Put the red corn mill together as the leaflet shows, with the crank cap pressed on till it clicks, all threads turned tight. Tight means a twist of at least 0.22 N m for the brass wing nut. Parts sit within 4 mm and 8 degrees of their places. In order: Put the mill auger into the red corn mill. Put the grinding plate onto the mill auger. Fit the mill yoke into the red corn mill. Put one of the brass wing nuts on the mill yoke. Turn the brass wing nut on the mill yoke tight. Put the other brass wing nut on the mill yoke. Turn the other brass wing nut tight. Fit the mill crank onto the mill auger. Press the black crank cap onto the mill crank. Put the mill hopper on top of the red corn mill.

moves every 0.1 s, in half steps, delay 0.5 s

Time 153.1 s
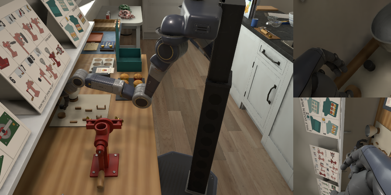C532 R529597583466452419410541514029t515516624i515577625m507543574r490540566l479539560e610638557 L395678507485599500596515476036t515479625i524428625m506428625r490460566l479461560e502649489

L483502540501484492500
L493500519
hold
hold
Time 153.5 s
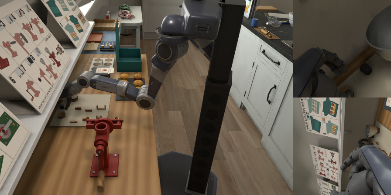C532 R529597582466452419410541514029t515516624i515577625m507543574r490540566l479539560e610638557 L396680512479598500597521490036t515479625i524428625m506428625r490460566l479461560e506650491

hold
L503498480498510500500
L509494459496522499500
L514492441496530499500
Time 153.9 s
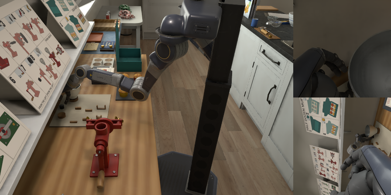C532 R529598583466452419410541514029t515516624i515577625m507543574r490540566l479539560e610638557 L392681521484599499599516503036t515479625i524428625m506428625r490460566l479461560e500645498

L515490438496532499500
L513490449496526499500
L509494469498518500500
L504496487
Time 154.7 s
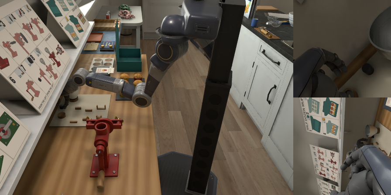C532 R529597582466452419410541514029t515516624i515577625m507543574r490540566l479539560e610638557 L395678508484599499596515479036t515479625i524428625m506428625r490460566l479461560e503649490

L498500512500492500500
L496502526502484500500
L494506537504478501500
L492508545504476501500
L492508547504474501500e494484537
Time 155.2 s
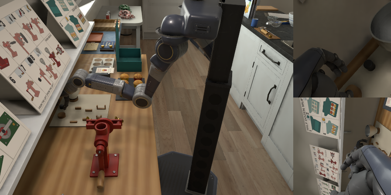C532 R529597583466452419410541514029t515516624i515577625m507543574r490540566l479539560e610638557 L396678506484599500596515475036t515479625i524428625m506428625r490460566l479461560e503650489

L490510545504474499500
L493522531504482490500
L494534513501490482500
L496532501501496482500
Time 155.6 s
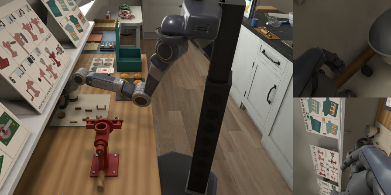C532 R529597583466452419410541514029t515516624i515577625m507543574r490540566l479539560e610638557 L394679511484599499598515485036t515479625i524428625m506428625r490460566l479461560e502648492

L498520498500500488500
L502508498
L502500500500500498500
hold
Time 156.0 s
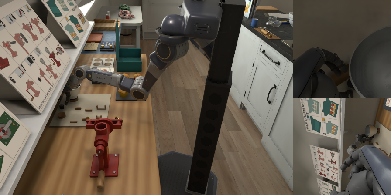C532 R529597583466452419410541514029t515516624i515577625m507543574r490540566l479539560e610638557 L392682521488599500599512503036t515479625i524428626m506428625r490460566l479461560e499644499

L500498498
hold
hold
hold
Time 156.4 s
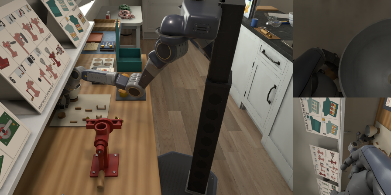C532 R529597583466452419410541514029t515516624i515577625m507543574r490540566l479539560e610638557 L392688521497600499600503504036t515479625i524428625m506428625r490460566l479461560e495641501

L503498496
hold
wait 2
L500502500t500494500i500506500m501505500
L500502502502500500500
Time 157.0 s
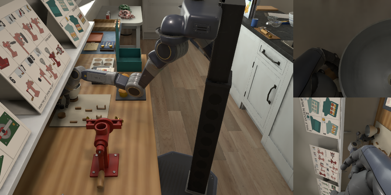C532 R529597583466452419410541514029t515516624i515577625m507543574r490540566l479539560e610638557 L392687521498600500600502504036t515479625i524428625m506428625r490460566l479461560e495641501

Li500506500m500505500
Lt500495500i500506500m500505500
Lt500496500i500506500m500505500
Lt500495500i500506500m500505500
Lt500500499i499501500m500505500
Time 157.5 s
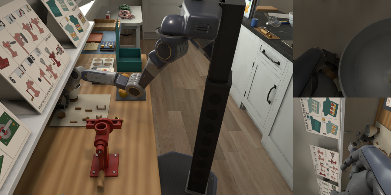C532 R529597583466452419410541514029t515516624i515577625m507543574r490540566l479539560e610638557 L392688521498600500600502504030t515476625i524431626m506430625r490460566l479461560e495641501

Lt500498499i499503499m500501500
Lt501488497i499507498m500503498r500500499l500500499
Lt502478493i499511496m499507496r500500497l500500497
Lt503472490i498513495m499511495
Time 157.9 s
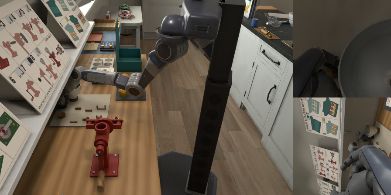C532 R529597583466452419410541514029t515516624i515577625m507543574r490540566l479539560e610638557 L392688521498600500600502504019t515471625i524438626m506437625r490460566l479461560e495641501

Li497513495r500500497l501500497
Lt503475491r500500497l501499498
Ll501499498
Lm500511495r500500497l500500498
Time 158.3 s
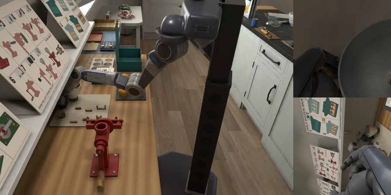C532 R529597583466452419410541514029t515516624i515577625m507543574r490540566l479539560e610638557 L392688521498600500600502504017t515470624i524439626m506438625r490460566l479461559e495641501

hold
Lr500499497l500500498
hold
hold
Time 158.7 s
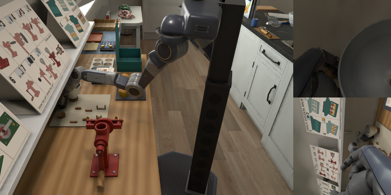C532 R529597583466452419410541514029t515516624i515577625m507543574r490540566l479539560e610638557 L392688521498600500600502504015t515469624i524440625m506438625r490460562l479460555e495641501

L513470496502500512500r500499498l500499498
L528440492506500523500
L558426483515498519500
L582422473525498510500r499499499l500499500
L595426467530498503500
L597428468531498499500
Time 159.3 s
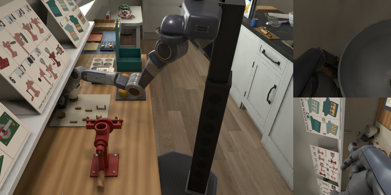C532 R529597583466452419410541514029t515516624i515577625m507543574r490540566l479539560e610638557 L392687521497600501600503505015t515469624i524440625m506438625r490459558l479460553e495641501

L593426467531498495500
L590424469533498495500
L588420468533498495500
L585416468533498495500
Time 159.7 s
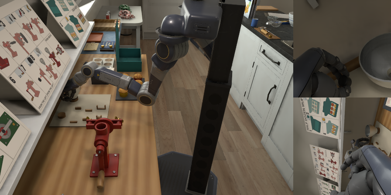C532 R529597583466452419410541514029t515516624i515577625m507543574r490540566l479539560e610638557 L408669517484597516599515508015t515469624i524440625m506438625r490458556l478458551e512652492

L581412467533498495500
L576416468531500495500
L559436475525500496500
L537460484516500499500
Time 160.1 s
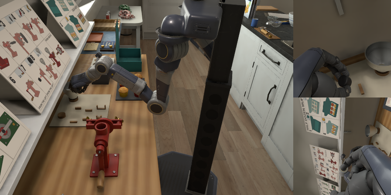C532 R529597583466452419410541514029t515516624i515577625m507543574r490540566l479539560e610638557 L425655512485592536599512513015t515469624i524440625m506438625r489458556l478458551e521655485

L517480493
L505494497502500498500
hold
hold
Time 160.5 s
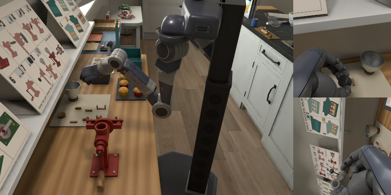C532 R529597583466452419410541514029t515516624i515577625m507543574r490540566l479539560e610638557 L443635506486581558598506516015t515469624i524440625m506438625r489458556l478458551e525656479

hold
B496504503
B488511508
B479519514
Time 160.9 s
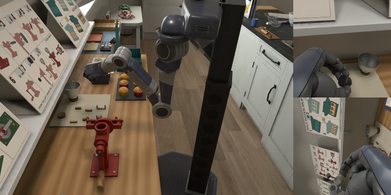C532 R529597583466452419410541514029t515516624i515577625m507543574r490540566l479539560e610638557 L445632505486579560599505516015t515469624i524440625m506438625r489458556l478458551e525656479

B472526520
B465532525
B459537528
B455541531
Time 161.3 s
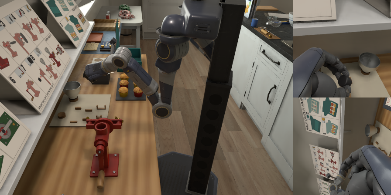C532 R529598582466451419410541513029t515516624i515577625m507543574r490540566l479539560e610638556 L445633504486579560598505517015t515469624i524440625m506438625r489458556l478458551e525656479

B452543533
B451544533
B452543533
L502498500 B454541532
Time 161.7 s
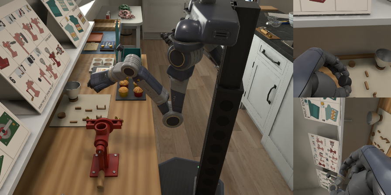C532 R534597563472452417409541507029t515516624i515577625m507543574r490540566l479539560e616638545 L455633479482579559597505523015t515469624i524440625m506438625r489458556l478458551e535656463

B457538530
Lt505475491r500499500 B463534526
B469529521
B477522516
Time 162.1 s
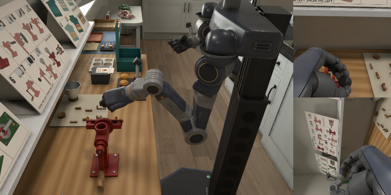C532 R544597536480452415409541498029t515516624i515577625m507543574r490540566l479539560e627638526 L474633445476579557594505533015t515469624i524440625m506438625r489458556l478458551e554656437

B485514511
B493506505
hold
hold
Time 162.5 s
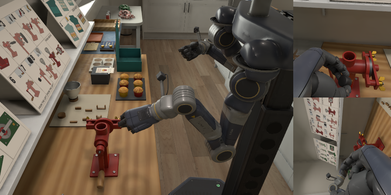C532 R555597513487452413409541491029t515516624i515577625m507543574r490540566l479539560e638638510 L493632416471578555591505541015t515469624i524440625m506438625r490457556l478458551e574656414

Lt502475490
hold
hold
hold
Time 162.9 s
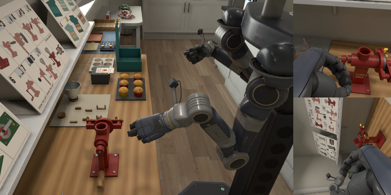C532 R559597506490452413410541488029t515516624i515577625m507543574r490540566l479539560e643638504 L499632408470579554590505543015t516469624i524439625m506438624r490457556l478458551e582656406

hold
hold
L486510487515502496500
L470524475530504493500
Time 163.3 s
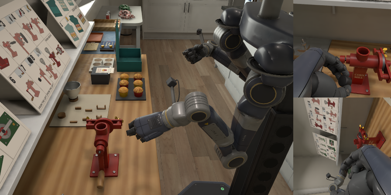C532 R558597507489452413410541488029t515516624i515577625m507543574r490540566l479539560e643638504 L498632408470579554590505543014t515468624i524439625m506438625r490457556l478458551e582656406

L456534462540506491500
L446538457549508488500
L442540456553508489500
L442540460553508489500
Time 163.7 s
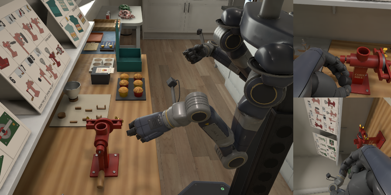C532 R558597507490452413410541488029t515516624i515577625m507543574r490540566l479539560e643638504 L497633408471577557590502543014t515468624i524439625m506438625r490457556l478458551e581656407

L442540462551508488500
L440542461551508488500
L437544463551508486500
L439542467549506488500
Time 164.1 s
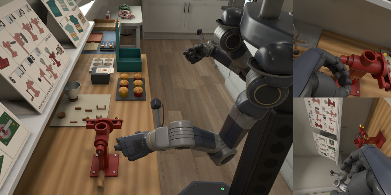C532 R558597506489452413410541488029t515516624i515577625m507543574r490540566l479539560e643638504 L488640401480558579592483536014t515468624i524439625m506438625r490457556l478458551e572654408

L455532478536504492500
L474520487523502494500
L488510496
L498502500502500498500
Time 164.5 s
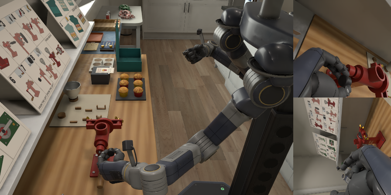C532 R558597507489452413410541488029t515516624i515577625m507543574r490540566l479539560e643638504 L475647393490524597591464519014t515468624i524439625m506438625r490457556l478458551e555648406

hold
hold
Lt502476491
hold
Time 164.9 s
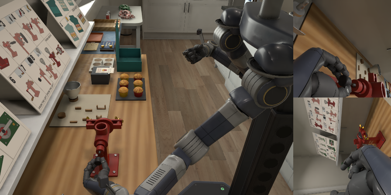C532 R558597506489452413410541488029t515516624i515577625m507543574r490540566l479539560e643638504 L466652389494499600589456505014t515468624i524439625m506438625r490457556l478458551e544642398

hold
L504500503
hold
hold
hold
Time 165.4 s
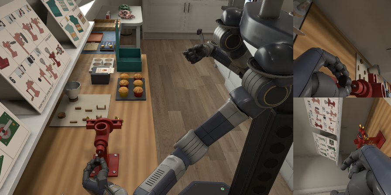C532 R558597506489452413410541488029t515516624i515577625m507543574r490540566l479539560e643638504 L466653389494499600589455505015t515468624i524439625m506438625r490457556l478458551e543641398

L501498506496498499500
L502496514494496501500
L503496521492496501500
L502496523490496500500
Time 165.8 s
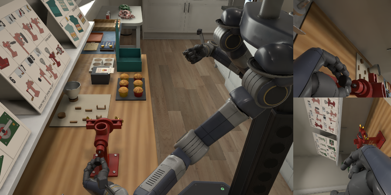C532 R558597506489452413410541488029t515516624i515577625m507543574r490540566l479539560e643638504 L466653389494500600589455505015t515468624i524440625m506438625r490457556l478458551e544641398

L503496519492496501500
L502496512
L503498505498500500500
L502498500
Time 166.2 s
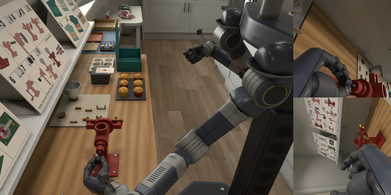C532 R558597506489452413410541488029t515516624i515577625m507543574r490540566l479539560e643638504 L466653391492503600589456508015t515468624i524440625m506438625r490457556l478458551e545642400

hold
hold
hold
hold
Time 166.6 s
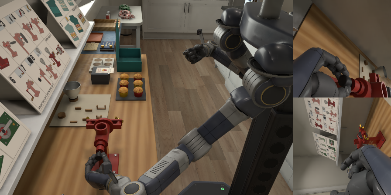C532 R558597506489452413410541488029t515516624i515577625m507543574r490540566l479539560e643638504 L466652395490508599589456512015t515468624i524440625m506438625r490457556l478458551e548644403

L504498503498500500500
L503498507
L503500509
L501500508
L501498508
L501498508
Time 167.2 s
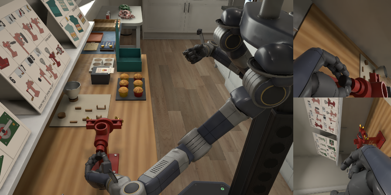C532 R558597506489452413410541488029t515516624i515577625m507543574r490540566l479539560e643638504 L466652395490508599589456512015t515468624i524440625m506438625r490457556l478458551e548644403

L501498508
hold
hold
hold
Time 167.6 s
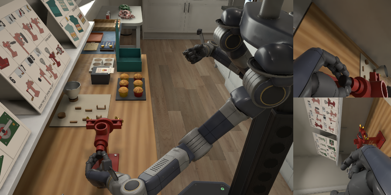C532 R558597506489452413410541488029t515516624i515577625m507543574r490540566l479539560e643638504 L466652397490509599589456513015t515468624i524440625m506438625r490457556l478458551e548645404

hold
L503498505
L503498507
L503500509
L502500511
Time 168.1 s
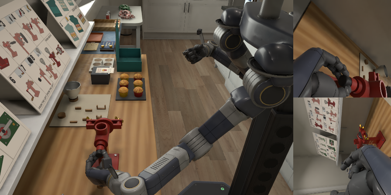C532 R558597506489452413410541488029t515516624i515577625m507543574r490540566l479539560e643638504 L466652398490509599589456513015t515468624i524440625m506438625r490457556l478458551e549645405

L502498514
L501498516
L501500516
L501500516
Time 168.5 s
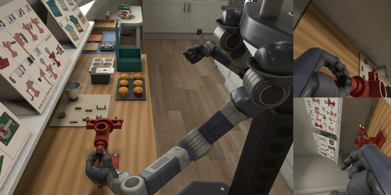C532 R558597506490452413410541488029t515516624i515577625m507543574r490540566l479539560e643638504 L466652398490509599589456513014t515468624i524440625m506438625r490457556l478458551e549645405

hold
hold
hold
L502500512
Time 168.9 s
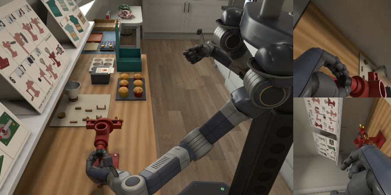C532 R558597506490452413410541488029t515516624i515577625m507543574r490540566l479539560e643638504 L466652399489509599589456513014t514468624i524440625m506438625r490457556l478458551e550645406

L502500511
L503500507498500500500
L502500500
L503500496
L503500494
L501500492t504477491m499513494
L501500492
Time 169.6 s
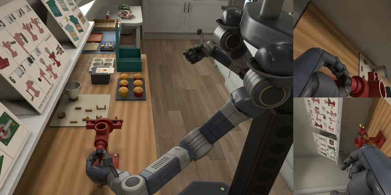C532 R558597506489452413410541488029t515516624i515577625m507543574r490540566l479539560e643638504 L466652399490509599589456513014t514468624i524440625m506438625r490457556l478458551e550645406

hold
hold
hold
L501498492
